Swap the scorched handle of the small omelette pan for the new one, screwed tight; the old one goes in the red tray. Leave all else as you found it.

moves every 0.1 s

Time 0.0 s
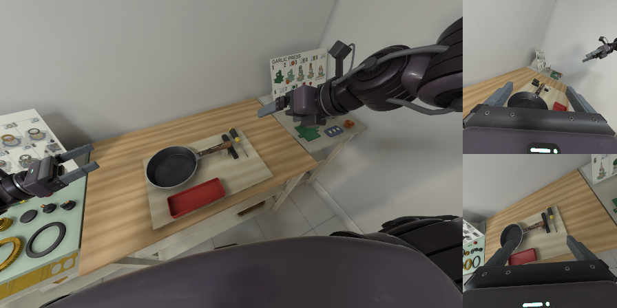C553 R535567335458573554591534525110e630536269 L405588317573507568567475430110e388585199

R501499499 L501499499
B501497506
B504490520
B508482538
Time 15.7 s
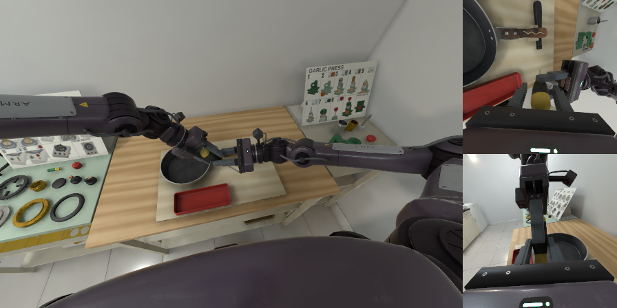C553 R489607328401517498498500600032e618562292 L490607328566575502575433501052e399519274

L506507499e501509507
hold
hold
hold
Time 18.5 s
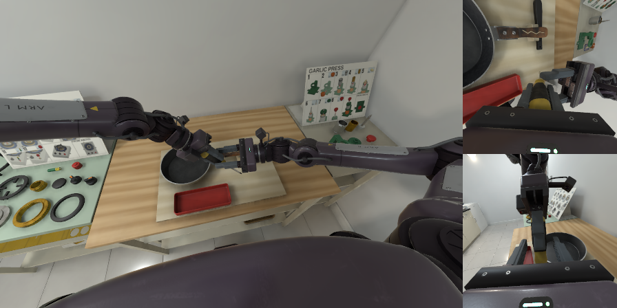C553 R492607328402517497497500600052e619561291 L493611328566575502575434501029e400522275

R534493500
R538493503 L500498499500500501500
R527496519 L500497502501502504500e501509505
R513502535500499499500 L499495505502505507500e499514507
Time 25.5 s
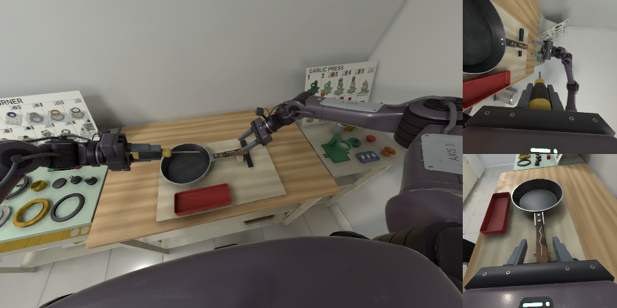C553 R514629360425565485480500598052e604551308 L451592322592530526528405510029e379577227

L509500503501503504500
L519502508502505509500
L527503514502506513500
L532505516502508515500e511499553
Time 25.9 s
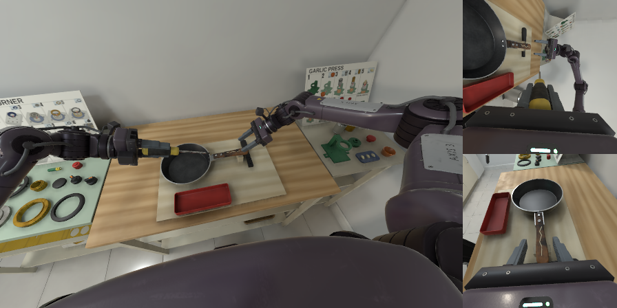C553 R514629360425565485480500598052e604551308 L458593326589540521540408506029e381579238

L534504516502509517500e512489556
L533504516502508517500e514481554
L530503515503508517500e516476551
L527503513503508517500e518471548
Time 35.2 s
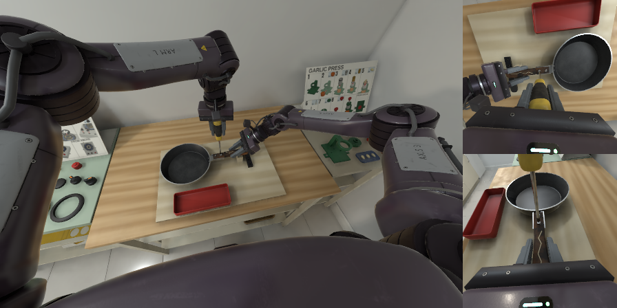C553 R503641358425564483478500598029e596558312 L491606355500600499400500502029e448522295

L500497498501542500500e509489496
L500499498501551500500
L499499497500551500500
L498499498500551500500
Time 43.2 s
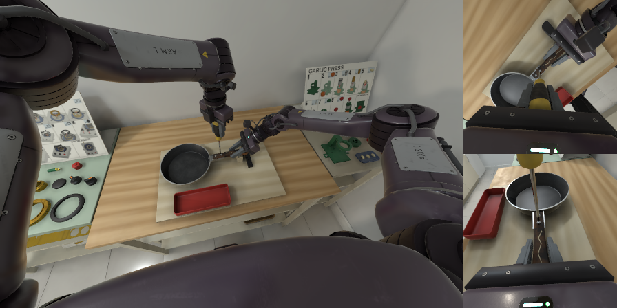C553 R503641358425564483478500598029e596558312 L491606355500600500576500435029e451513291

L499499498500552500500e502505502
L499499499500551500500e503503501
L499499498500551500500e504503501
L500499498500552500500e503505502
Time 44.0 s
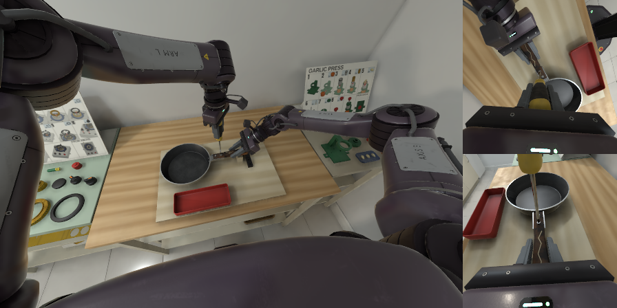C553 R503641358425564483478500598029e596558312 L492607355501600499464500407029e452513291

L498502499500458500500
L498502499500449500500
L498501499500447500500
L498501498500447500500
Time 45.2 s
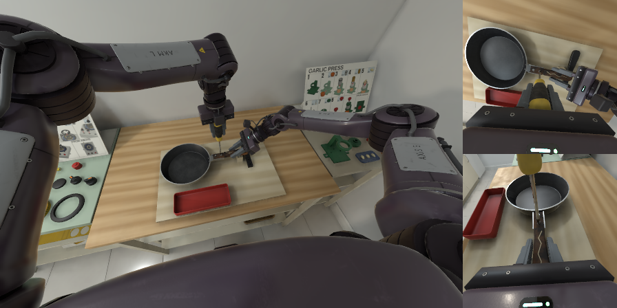C553 R503641358425564483478500598029e596558312 L491607355501600501591499542029e446521295

L498501498500447500500e505500500
L498501498500447500500e505500500
L499501498500447501500e506504501
L499501498500448501500e506505502
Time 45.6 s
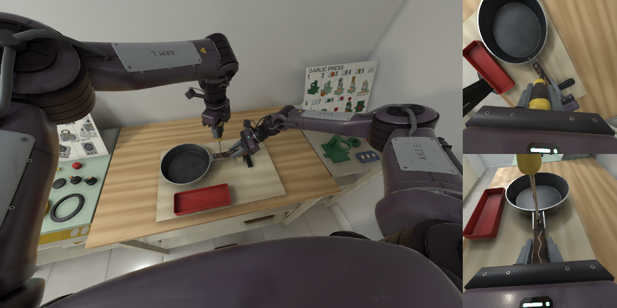C553 R503641358425564483479500598029e596558312 L491607355500600501533499594029e447521295

L499501498500448500500e505502501
L499501498500447500500e505502501
L499501498500447500500e506502501
L499501498500447500500e506504502
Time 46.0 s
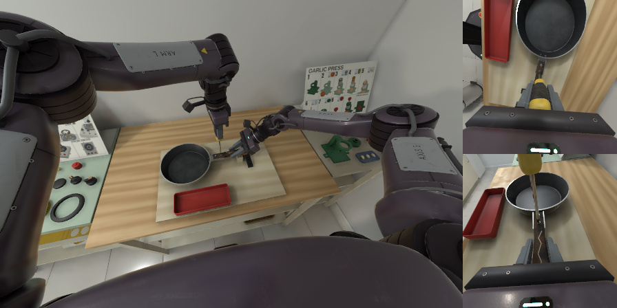C553 R503641358425564483478500598029e596558312 L492607355500600500456500590029e448521295

L499501498500448500500e504503501
L499501498500448500500e505503501
L499501498500447500500e505504502
L499501499500447500500e505504502
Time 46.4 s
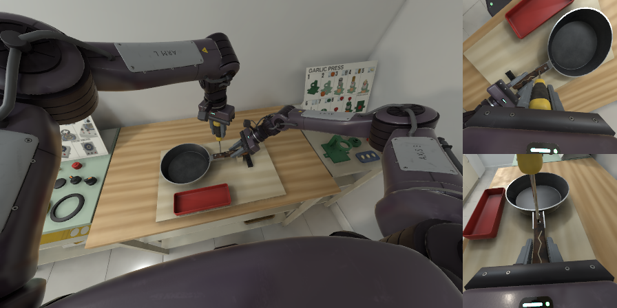C553 R503641358425564483479500598029e596558312 L492607355500600500409500541029e448521295

L499501499500451500500
L499501498500469500500
hold
hold
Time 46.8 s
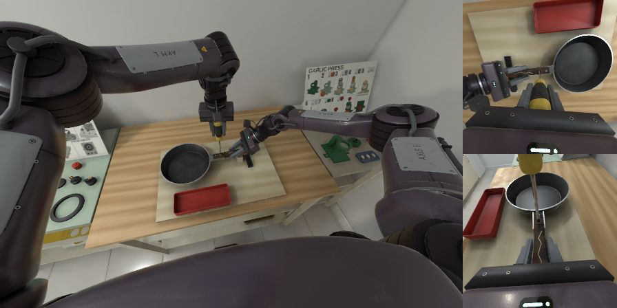C553 R503641358425564483478500598029e596558312 L492607355500600499400500496029e448523296

hold
L499497498
L499494498500503500500
L499495498500522500500
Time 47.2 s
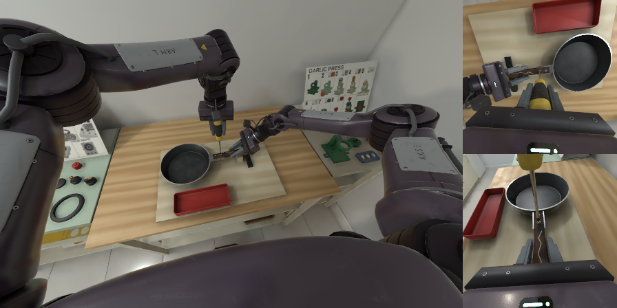C553 R503641358425564483478500598029e596558312 L492606355500600499400500502029e448522295

L499498498501542500500e508490496
L499499498501550500500
L499498498500551500500
L498498498500551500500
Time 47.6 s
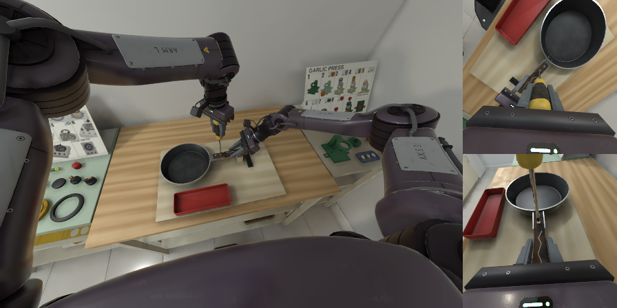C553 R503641358425564483478500598029e596558312 L492605355500600500429500570029e450517293

L498499498500551500500
L499499498501552500500
L499499498501552500500e504497499
L498499498500552500500e502503502
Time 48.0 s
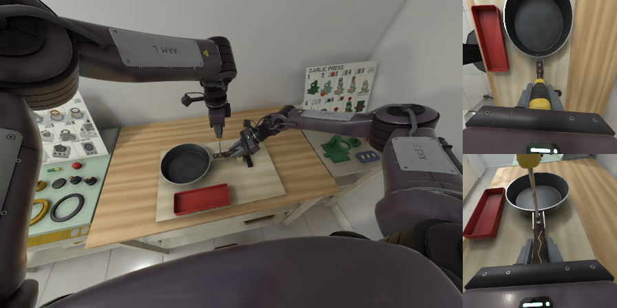C553 R503641358425564483478500598029e596558312 L491605355500600500500500600029e451513291

L498500499500551500500e502503502
L499500498500551500500e502503501
L499499498501552500500e502502501
L499499498501552500500e502501501
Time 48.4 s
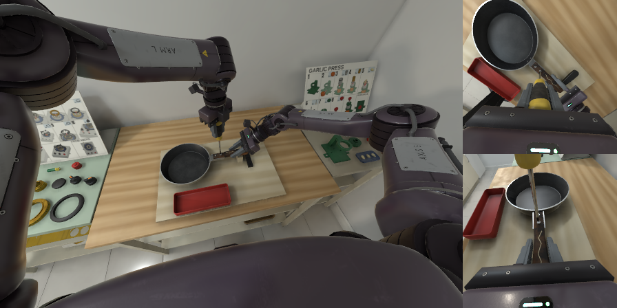C553 R503641358425564483478500598029e596558312 L491605355500600501571499570029e450513291

L499498499500552500500e503502501
L499499499500552500500e503503502
L499499499500552500500e503503501
L499499499500551500500e502503501
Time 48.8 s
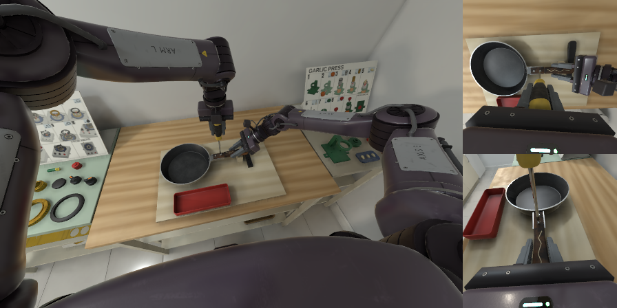C553 R503641358425564483478500598029e596558312 L491605355500600501600500508029e450513291

L499499499500551500500e503502501
L499499499500552500500e503502501
L499499498500552500500e502504502
L500499498500552500500e503504502
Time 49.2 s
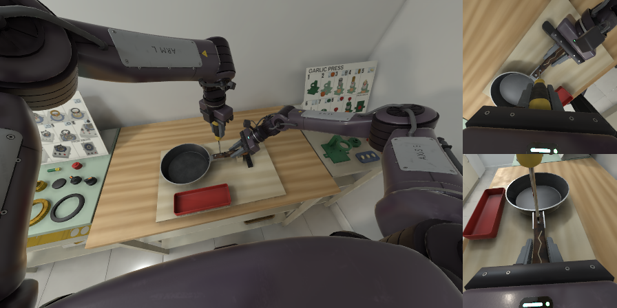C553 R503641358425564483478500598029e596558312 L491606355500600500570500428029e450513291

L499499499500552500500e504503501
L499500499500552500500e504503501
L499499498500552500500e503503501
L500499498500552500500e503503501
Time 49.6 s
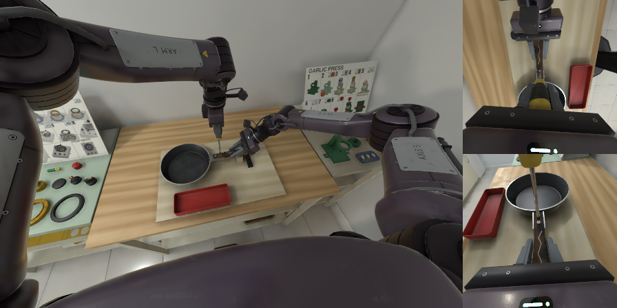C553 R503641358425564483478500598029e596558312 L491606355500600500507500400029e451513291

L500500498500548500500
L499503498500530500500
L499505498500507500500
L498503499500479499500
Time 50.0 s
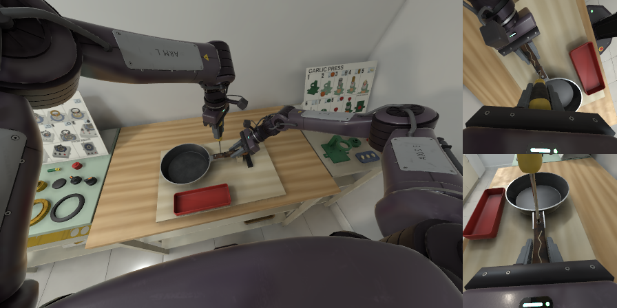C553 R503641358425564483479500598029e596558312 L492607355500600500463500407029e452513291

L498502499500458500500
L498502499500449500500
L498501499500447500500
L498501498500447500500
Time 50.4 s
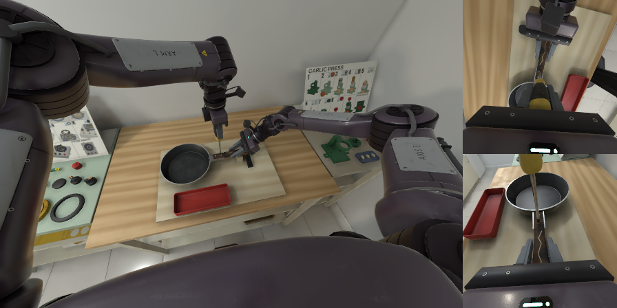C553 R503641358425564483478500598029e596558312 L492607356501600500541499409029e449518294

L498501498500447500500
L498501498500447500500e499511504
L498501498500447500500e501506502
L498501498500447501500e503504501
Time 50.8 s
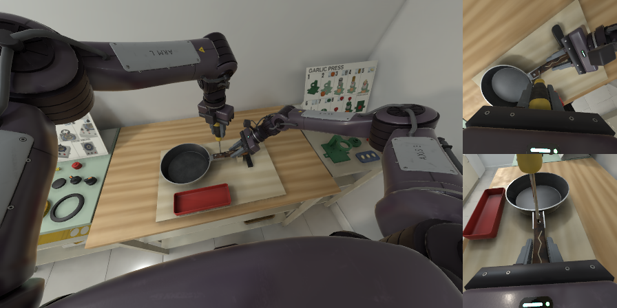C553 R503641358425564483479500598029e596558312 L491607355501600500594499465029e447521295

L498501498500447501500e504502501
L498501498500448501500e504501500
L498501498500448500500e504502501
L498501498500447500500e505502501
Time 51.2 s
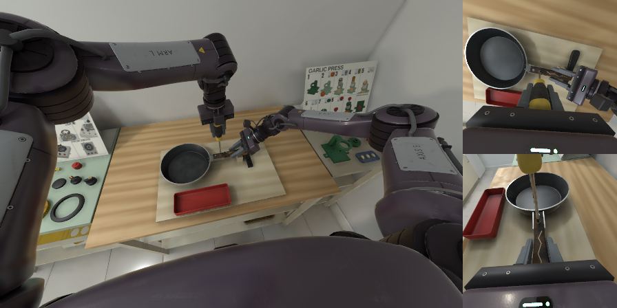C553 R503641358425564483479500598029e596558312 L491607355501600501591499542029e446521295

L499501498500447501500e505502500
L499501498500447501500e506503501
L499501498500447500500e505504502
L498501498500447500500e505504502
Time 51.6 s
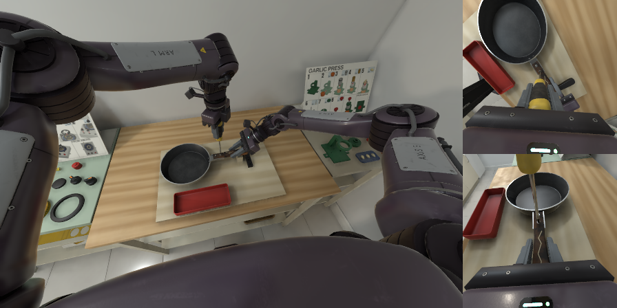C553 R503641358425564483479500598029e596558312 L491607355500600501543499590029e447521295

L499501498500447500500e505504502
L499501498500447500500e506504502
L499501498500447500500e506504502
L499501498500447500500e505503501
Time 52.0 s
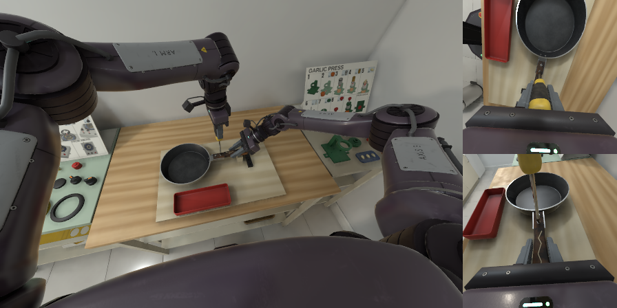C553 R503641358425564483478500598029e596558312 L491607355500600500456500590029e447521295

L499501498500447500500e506502501
L499501498500448500500e506503502
L499501498500448500500e505504502
L499501498500447500500e504503501
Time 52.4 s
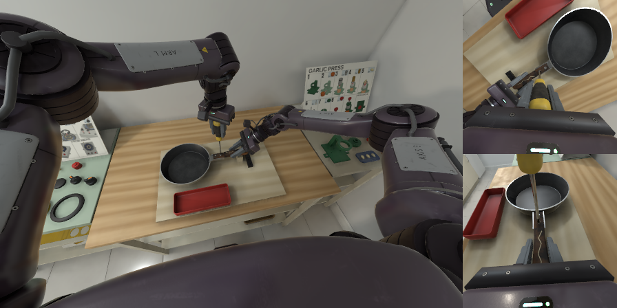C553 R503641358425564483478500598029e596558312 L492607355500600500409500542029e448521295

L499501499500451500500
L499501499500469500500
hold
L499501498
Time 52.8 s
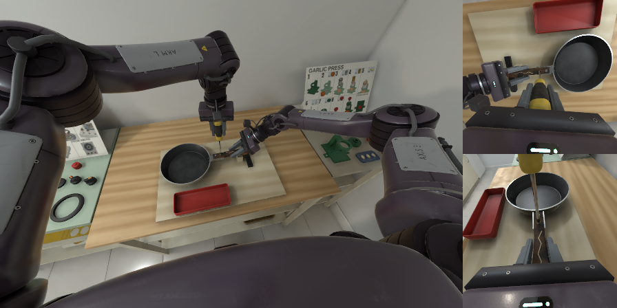C553 R503641358425564483478500598029e596558312 L492607355500600499400500496029e448523296

hold
L499500498
L499497498
L499494498500503500500
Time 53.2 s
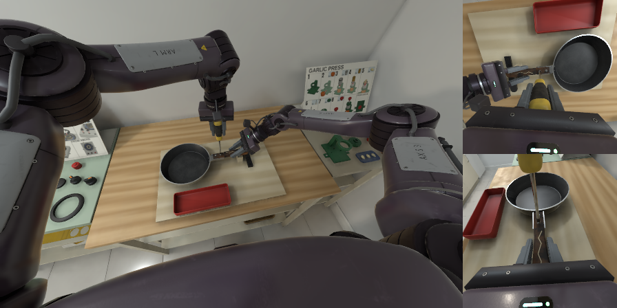C553 R503641358425564483478500598029e596558312 L492606355500600499400500497029e448523295

L499495498500521500500e507492497
L499497498500541500500e508490496
L499499498501550500500
L499499498501552500500e507489495
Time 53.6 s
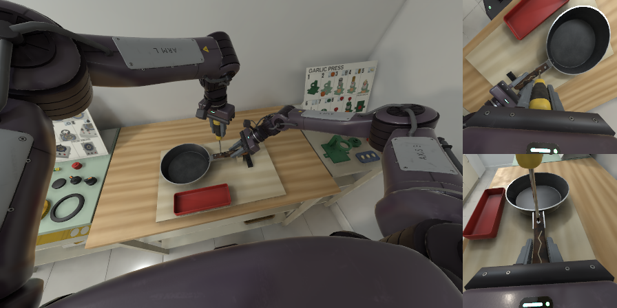C553 R503641358425564483478500598029e596558312 L492606355500600500416500555029e449518294

L498499498500552500500
L498499498500552500500
L499499498500551500500e505497498
L499499498501551500500e503501501
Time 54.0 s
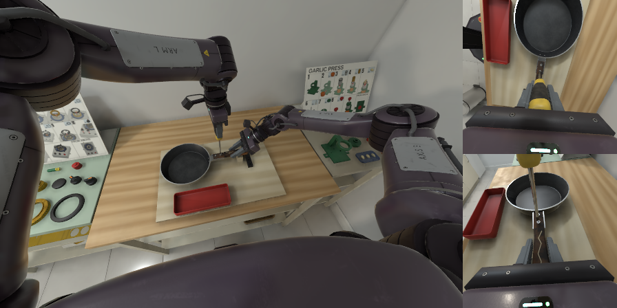C553 R503641358425564483478500598029e596558312 L491605355500600500480500598029e451514292

L499499498501552500500e502502501
L499499498500552500500e503502501
L499499498500552500500e503502501
L499499499500551500500e502503502
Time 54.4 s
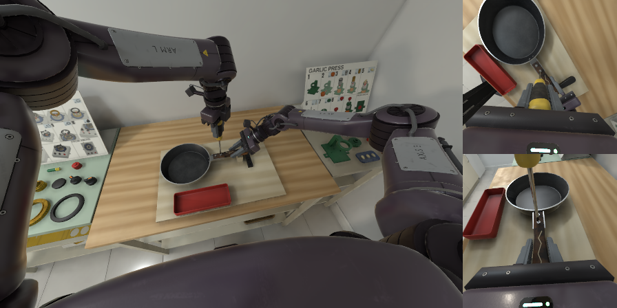C553 R503641358425564483478500598029e596558312 L491605355500600501556500583029e450513291

L498499499500552500500e502502501
L499499499500552500500e503501500
L499500498501552500500e502502501
L499499499501552500500e502502501
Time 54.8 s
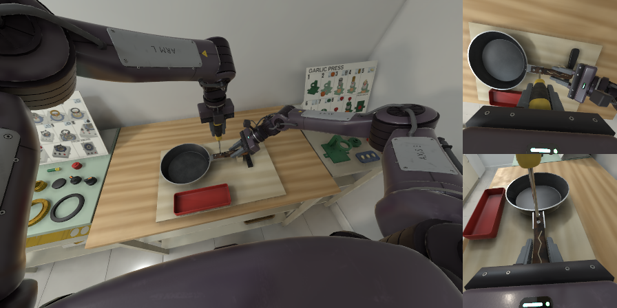C553 R503641358425564483478500598029e596558312 L491606355500600501598500518029e450513291

L499499499500552500500e503502501
L499499499500551500500e503503502
L499499499500552500500e502505502
L499499499500552500500e503503501
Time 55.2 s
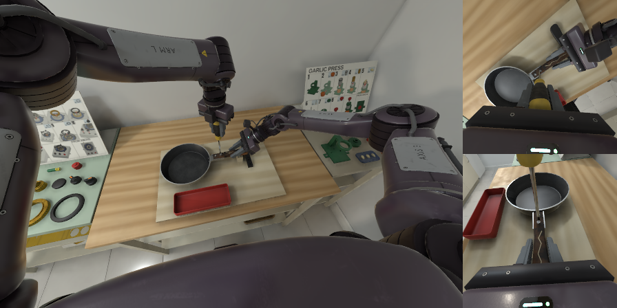C553 R503641358425564483478500598029e596558312 L491605355500600501587500452029e450513291

L500499498500552500500e504503501
L500499498500552500500e504502501
L499499498500551500500e504503501
L499499499500552500500e504503501
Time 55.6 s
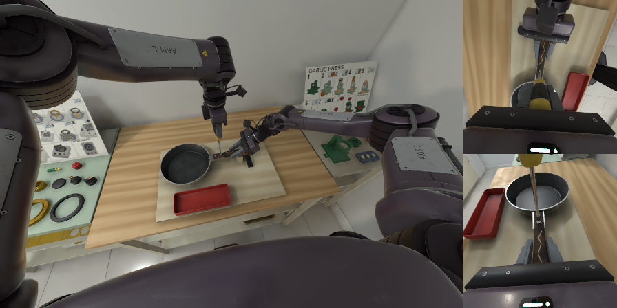C553 R503641358425564483478500598029e596558312 L491605355501600500527500404029e451513291

L499499498500552500500e504504502
L499499498500548500500
L499503498500530500500
L500505498500507500500e502508504
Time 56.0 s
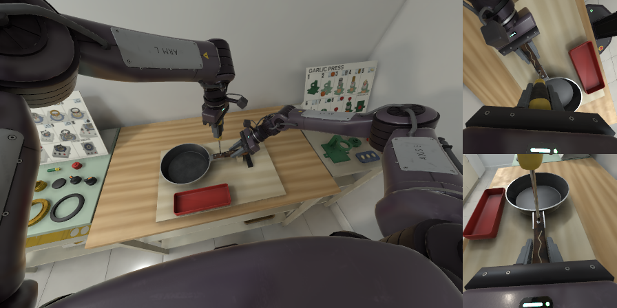C553 R503641358425564483479500598029e596558312 L492606355500600500462500407029e452512291

L499504499500479500500e495517509
L498502499500458500500e494519510
L497502499500449500500
L497501499500447500500
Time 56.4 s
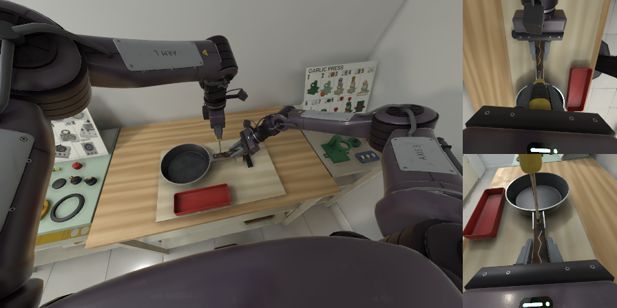C553 R503641358425564483478500598029e596558312 L492607356501600500522499403029e449518294

L498501498500447500500
L498501498500447500500e499510504
L498501498500447500500e501505502
L498501498500448501500e503502500
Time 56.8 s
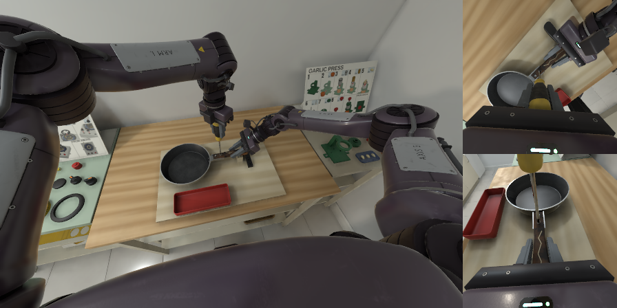C553 R503641358425564483479500598029e596558312 L491607356501600500585499448029e447522295

L498501498500448501500e504501500
L498501498500447501500e503502500
L498501498500447501500e503504501
L498501498500447501500e505503501
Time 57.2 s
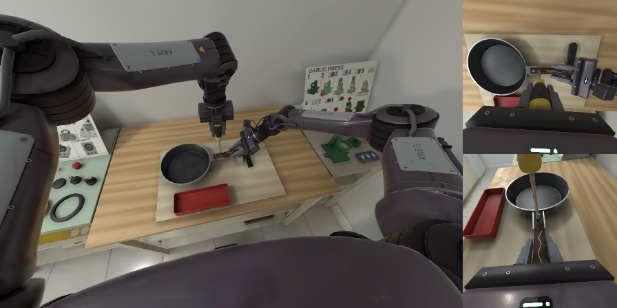C553 R503641358425564483479500598029e596558312 L491607355501600501599499514029e446521295

L498501498500447501500e505501500
L498501497500447501500e504501500
L499501498500447501500e505502500
L499501498500448500500e506502501
